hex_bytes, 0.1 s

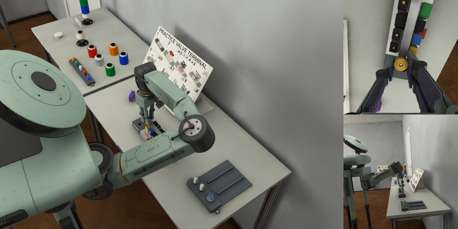R -90 1016 981, 0 100 0, -67 0 -74, 23. Base. Camera 1115, 1 71 70, 100 -1 0

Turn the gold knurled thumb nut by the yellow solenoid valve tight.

8008008008027FF54CB9F800800800
